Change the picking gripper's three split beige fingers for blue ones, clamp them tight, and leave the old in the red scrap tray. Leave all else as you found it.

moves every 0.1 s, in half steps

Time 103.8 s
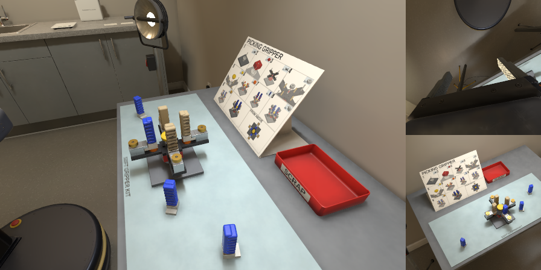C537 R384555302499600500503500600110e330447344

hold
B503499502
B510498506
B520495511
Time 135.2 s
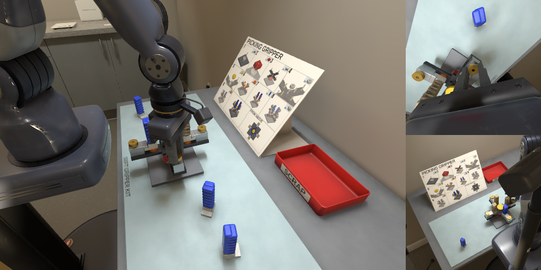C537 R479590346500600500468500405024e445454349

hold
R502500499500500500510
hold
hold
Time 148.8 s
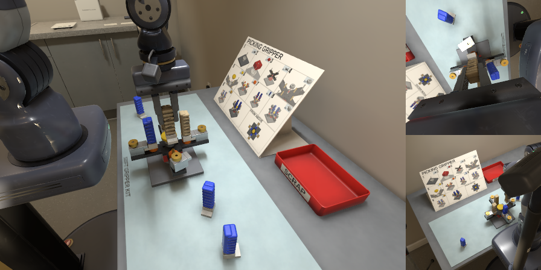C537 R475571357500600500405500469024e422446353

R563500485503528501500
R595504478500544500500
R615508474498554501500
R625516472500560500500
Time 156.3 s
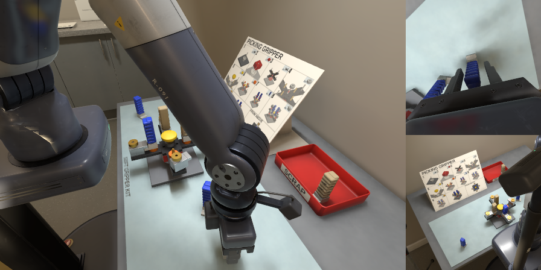C537 R506610303500600500508500400047e468476322

R498546501
R498522501
R500506500
hold
hold
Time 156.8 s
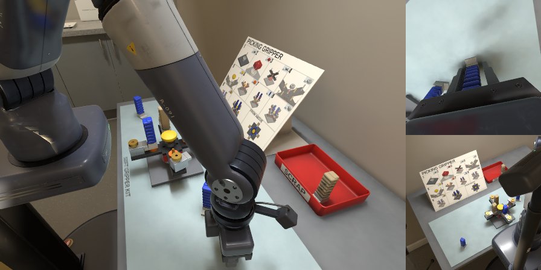C537 R507614303500600500508500400044e471481320

hold
hold
R498498501500500500476
hold
hold
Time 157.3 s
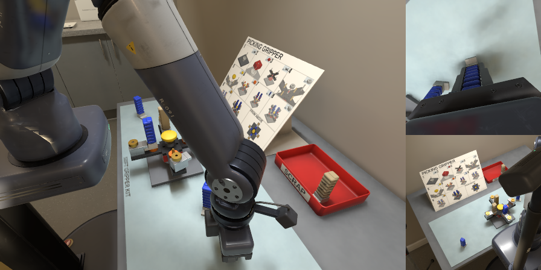C537 R507614303500600500508500400029e471481321

hold
hold
hold
R498492501
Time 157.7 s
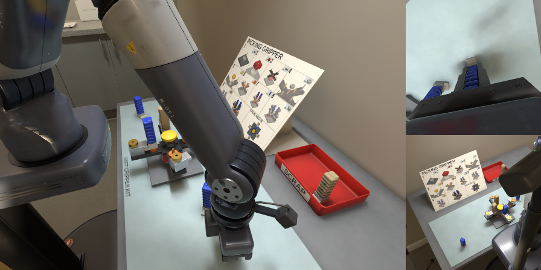C537 R507614303500600500508500400021e471481321

R498478501
R499458498
R497442499
R498442501
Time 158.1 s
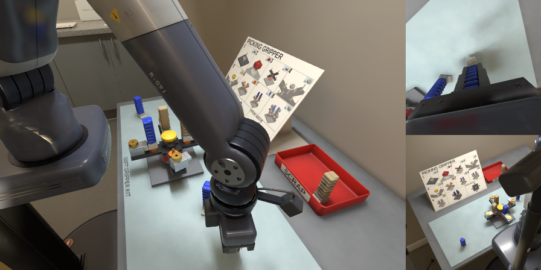C537 R506604303500600500508500400021e467475322

R498454501
R500470500
R500486500
hold
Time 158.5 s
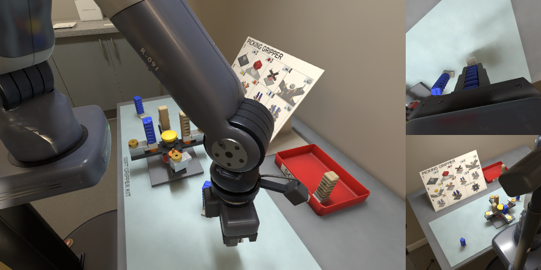C537 R507599303500600500508500400021e463471324

hold
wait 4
R493490509500468500500
R487480521500434500500
R482470529500414500500
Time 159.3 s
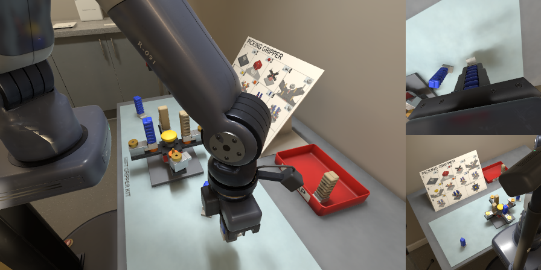C537 R505597305500600500531500405021e462469326

R479468533500402500500
R480466534500396500500
R480468534500396500500
R479470537500396500500
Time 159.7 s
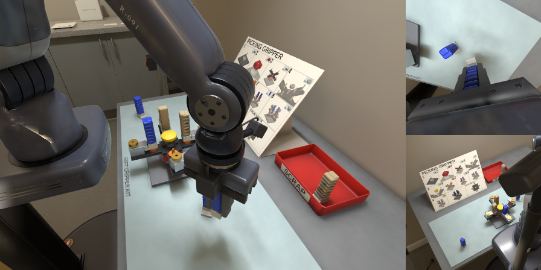C537 R501590313500600500588500453021e456463331

R475474539500394500500
R475478539500396500500
R476482540500394500500
R475482543500394500500
